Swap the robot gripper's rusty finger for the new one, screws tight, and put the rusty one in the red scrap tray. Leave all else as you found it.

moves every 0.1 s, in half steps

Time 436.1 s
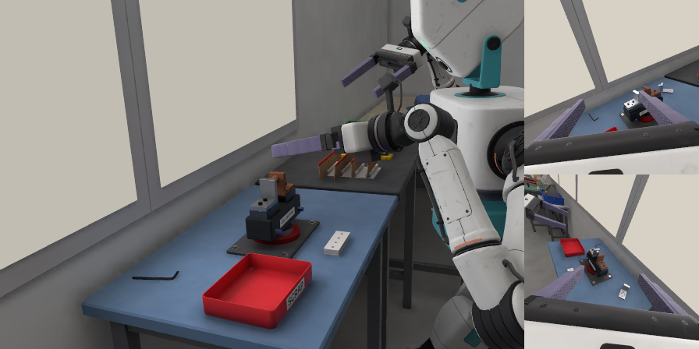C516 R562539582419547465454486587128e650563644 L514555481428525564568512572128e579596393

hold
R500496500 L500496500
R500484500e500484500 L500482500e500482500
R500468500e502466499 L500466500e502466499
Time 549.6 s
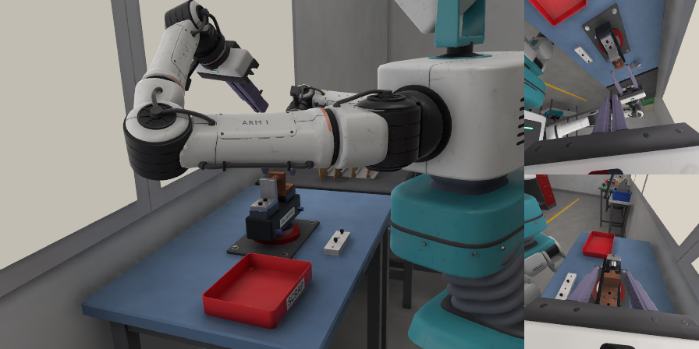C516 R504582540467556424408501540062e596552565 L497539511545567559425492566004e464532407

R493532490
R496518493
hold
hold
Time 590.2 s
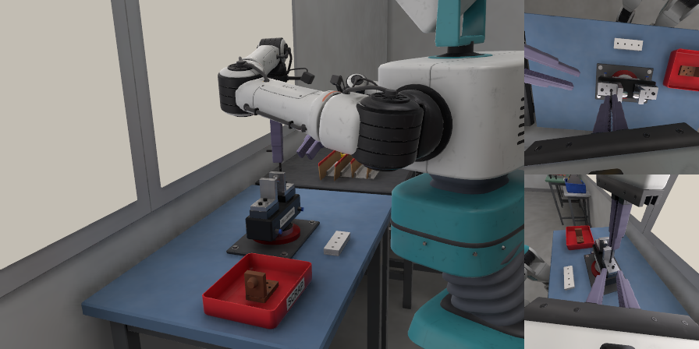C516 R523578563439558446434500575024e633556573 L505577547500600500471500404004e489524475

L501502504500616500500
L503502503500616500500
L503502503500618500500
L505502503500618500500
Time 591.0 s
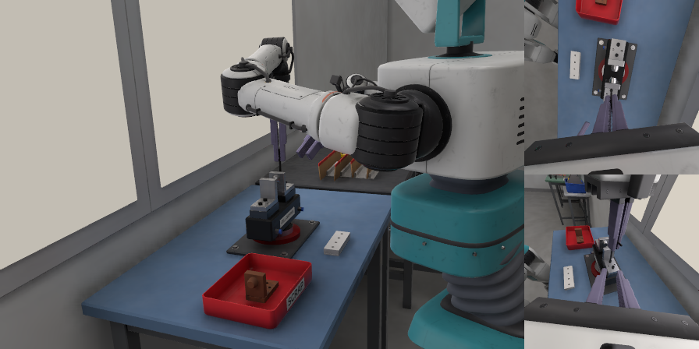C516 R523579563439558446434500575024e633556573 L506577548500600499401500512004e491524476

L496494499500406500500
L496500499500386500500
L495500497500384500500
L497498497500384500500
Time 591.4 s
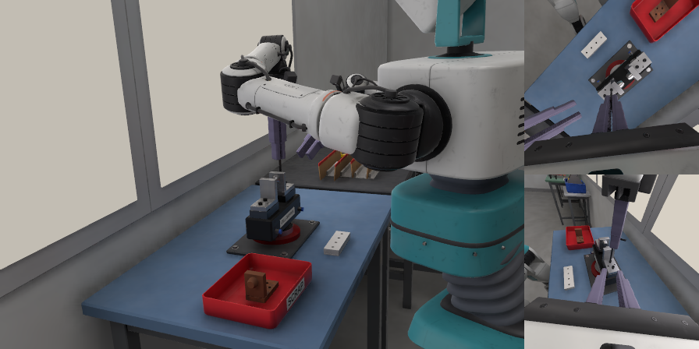C516 R523578563439558446434500575024e633556573 L505576547500600499422500438004e490523476

L497498497499384498500
L499500496499384498500
L498502494500382500500
L500500494500382500500
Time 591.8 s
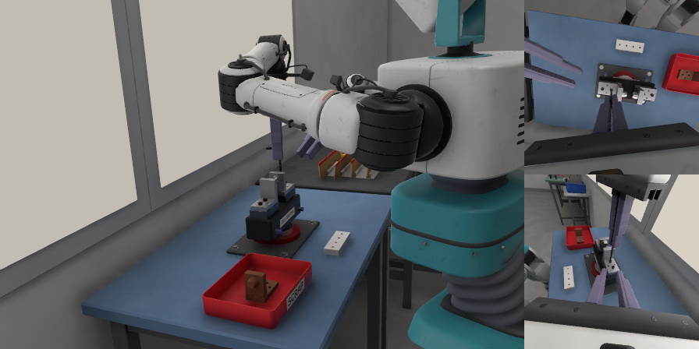C516 R523578563439558446434500575024e633556573 L505576546501600500498500400004e489523475

L501500496500382500500
L504500499500382500500
L508500499499384498500
L509500501499384498500
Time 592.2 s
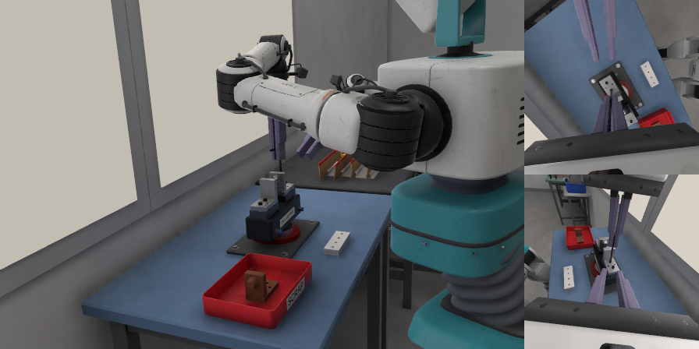C516 R523578563439558446434500575024e633556573 L506576546500600500569500428004e489522474

L508500504500382500500
L506500506500382500500
L504500505500382500500
L501500504500382500500
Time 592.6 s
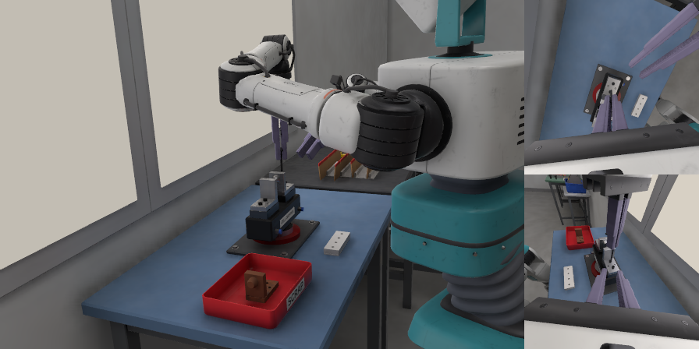C516 R523578563439558446434500575024e633556573 L507576547500600501600499507004e490522475

L501500502500384500500
L500498500500384500500
L500498500500382500500
L500500500499382498500
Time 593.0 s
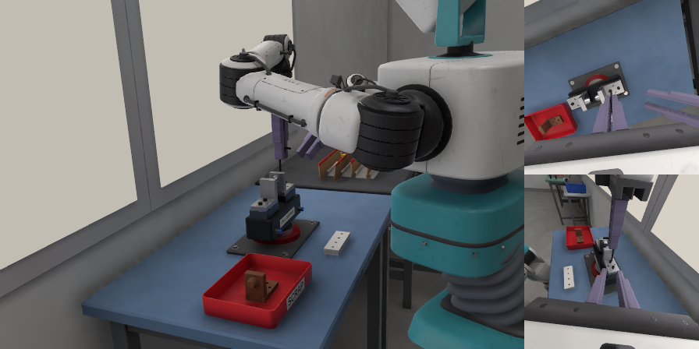C516 R523578563439558446434500575024e633556573 L507576547499600501548500588004e490520474

L500502500499382498500
L500500500498382501500
L502500499498392501500
L502504499500432500500
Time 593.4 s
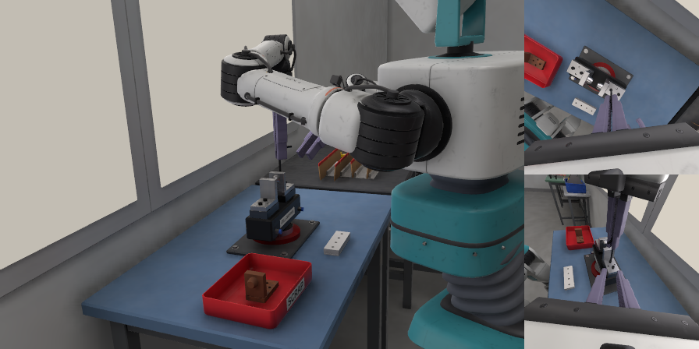C516 R523578563439558446434500575024e633556573 L507576547499600500465500594004e491519475

L500508500
L497510499
L499508498
L500504500500500500500
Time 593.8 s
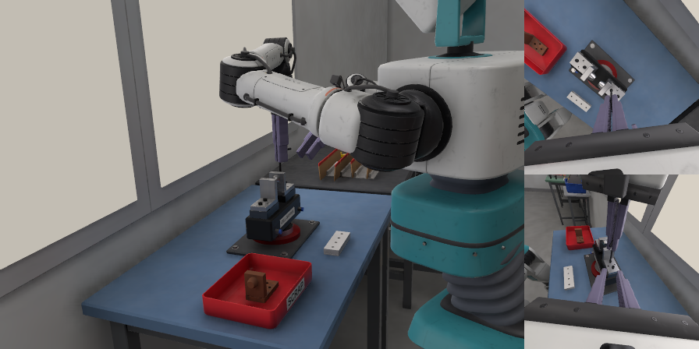C516 R523578563439558446434500575024e633556573 L507578547499600500455500589004e490520474

L500502500
hold
hold
L501502497500548500500
L501502496500598500500
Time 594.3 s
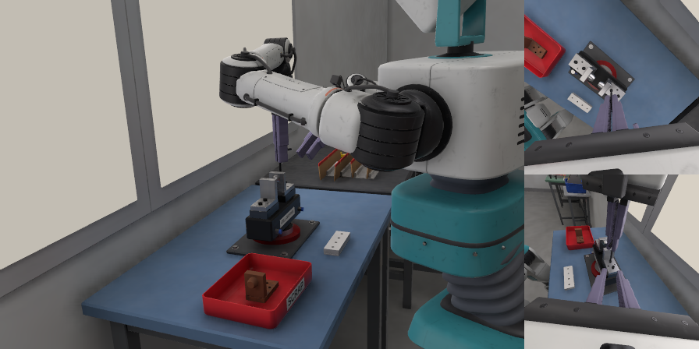C516 R523578563439558446434500575024e633556573 L507577547499600500459499591004e490520474

L500502494500616500500
L498502494500616500500
L498502494498616501500
L497502497498618501500
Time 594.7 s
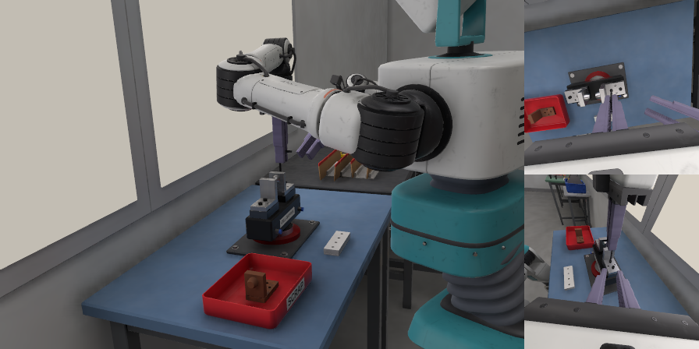C516 R523578563439558446434500575024e633556573 L507578546500600501543499591004e488521473

L497502497500618500500
L495502497500616500500
L495502497500618500500
L496502499498618501500
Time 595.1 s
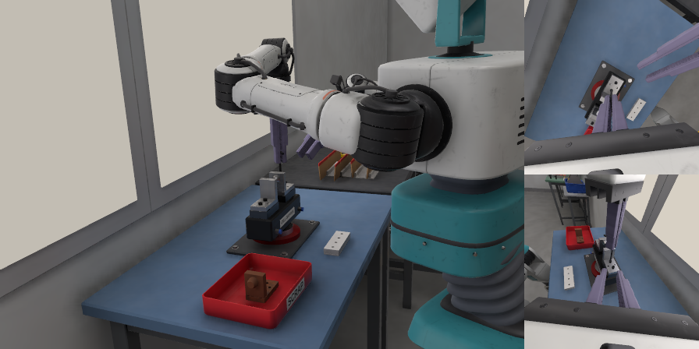C516 R523578563439558446434500575024e633556573 L506578545500600501599500513004e488523473

L496502499500618500500
L496502501500616500500
L496502501500616500500
L497502503498618501500
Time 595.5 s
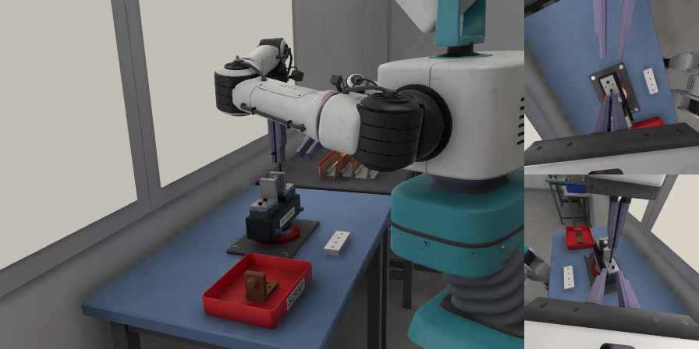C516 R523578563439558446434500575024e633556573 L506578545501600501580500441004e488524473

L497502503498618501500
L497502505500618500500
L499502504500618500500
L499502504500616500500
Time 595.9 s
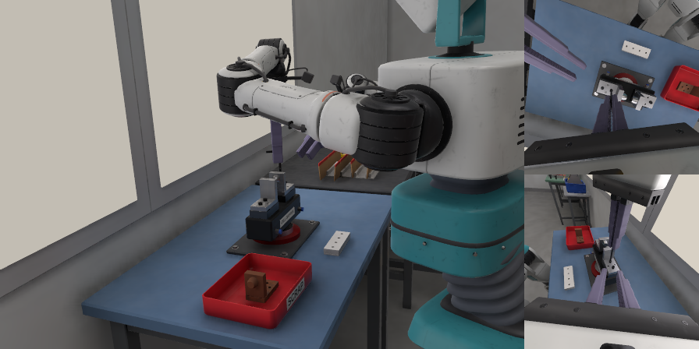C516 R523578563439558446434500575024e633556573 L505578546501600500493500400004e489524475

L501502504500616500500
L503502503500618500500
L503502503501618502500
L505502503501618502500
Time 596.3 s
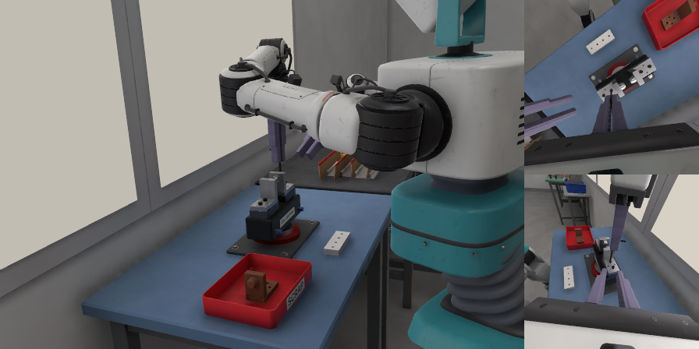C516 R523578563439558446434500575024e633556573 L505578547500600500426500433004e490524475

L505502503500618500500
L504500501500610500500
L502494499500568500500
L500488500500516500500
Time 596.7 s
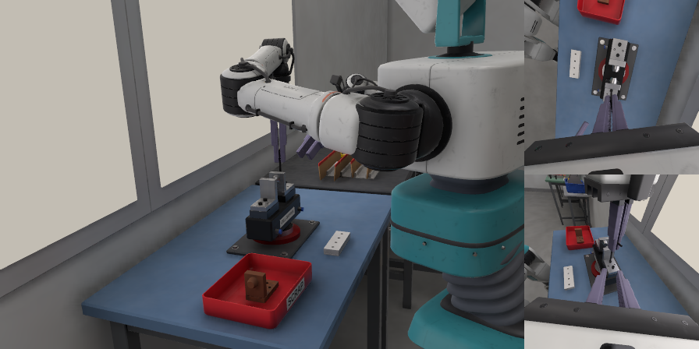C516 R523578563439558446434500575024e633556573 L506578548500600500400500509004e490525476

L498486501500454500500
L497494499500406500500
L496500499500386500500
L496500499499384498500
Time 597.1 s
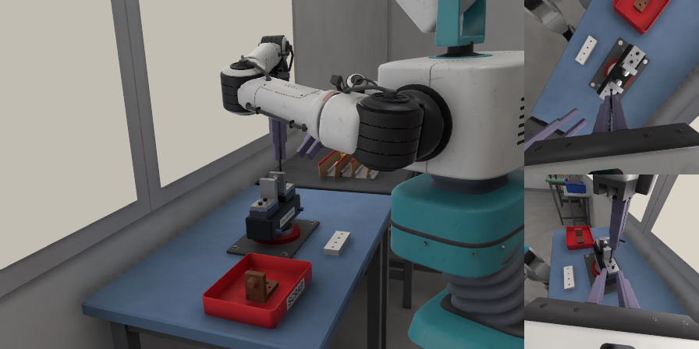C516 R523578563439558446434500575024e633556573 L506576547500600500410500456004e490524476

L497498497499384498500
L496498495500382500500
L498500494500382500500
L499500496500384500500
